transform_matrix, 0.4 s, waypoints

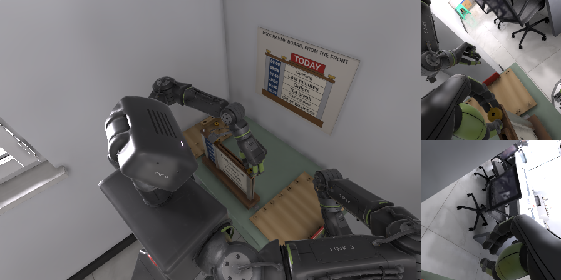R 334 -330 140, -38 5 -92, -32 -95 8, 13, tips 15 33 124, 24 61 125, 6 60 125, -10 40 66, -21 39 60. L 345 -7 251, 1 1 -100, 16 99 1, 18, tips 16 -30 124, 24 -64 125, 6 -63 125, -10 -41 57, -22 -41 51. Base. Camera -33 -295 939, 41 54 -73, 70 -70 -12
right matrix: 0.869 -0.316 -0.380 0.334 -0.323 -0.945 0.047 -0.330 -0.374 0.082 -0.924 0.140; gripper: 0.013; thumb: 0.015 0.033 0.124; index: 0.024 0.061 0.125; middle: 0.006 0.060 0.125; ring: -0.010 0.040 0.066; little: -0.021 0.039 0.060
left matrix: -0.987 0.160 0.010 0.345 0.160 0.987 0.006 -0.007 -0.009 0.007 -1.000 0.251; gripper: 0.018; thumb: 0.016 -0.030 0.124; index: 0.024 -0.064 0.125; middle: 0.006 -0.063 0.125; ring: -0.010 -0.041 0.057; little: -0.022 -0.041 0.051
base: 0.000 0.000 0.000

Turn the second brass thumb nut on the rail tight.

right matrix: 0.869 -0.316 -0.380 0.334 -0.322 -0.945 0.048 -0.331 -0.375 0.081 -0.924 0.139; middle: 0.006 0.061 0.126
left matrix: -0.671 0.741 0.007 0.346 0.741 0.671 0.004 -0.008 -0.001 0.008 -1.000 0.251; gripper: 0.004; thumb: 0.015 -0.035 0.123; index: 0.024 -0.061 0.124; middle: 0.006 -0.061 0.124; ring: -0.010 -0.043 0.056
